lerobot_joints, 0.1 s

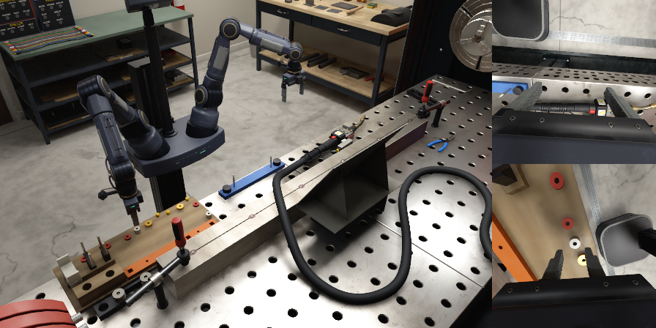R joints 26 28 -2 100 -25 47 -86, 386 -413 941, 0 0 -100, -97 25 -1, 37. L joints 4 9 -45 89 -8 70 -46, 278 530 1099, 0 0 -100, 0 100 0, 110. Torso joints 557. Base. Camera 1516 -765 1988, -63 50 -59, 64 77 -2
{"right_j1.pos": 25.7, "right_j2.pos": 27.8, "right_j3.pos": -1.9, "right_j4.pos": 99.8, "right_j5.pos": -24.7, "right_j6.pos": 46.9, "right_j7.pos": -86.5, "right_grip.pos": 34, "left_j1.pos": 4.0, "left_j2.pos": 9.4, "left_j3.pos": -45.1, "left_j4.pos": 89.3, "left_j5.pos": -8.3, "left_j6.pos": 70.3, "left_j7.pos": -45.9, "left_grip.pos": 100, "t1.pos": 557.0, "forward.pos": 0.0, "left.pos": 0.0, "turn_left.pos": 0.0}

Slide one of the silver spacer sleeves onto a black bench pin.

{"right_j1.pos": 25.8, "right_j2.pos": 28.3, "right_j3.pos": -2.0, "right_j4.pos": 100.0, "right_j5.pos": -24.9, "right_j6.pos": 46.2, "right_j7.pos": -86.4, "right_grip.pos": 34, "left_j1.pos": 4.1, "left_j2.pos": 9.5, "left_j3.pos": -45.1, "left_j4.pos": 89.3, "left_j5.pos": -8.2, "left_j6.pos": 70.3, "left_j7.pos": -46.0, "left_grip.pos": 100, "t1.pos": 557.0, "forward.pos": 0.0, "left.pos": 0.1, "turn_left.pos": 0.0}
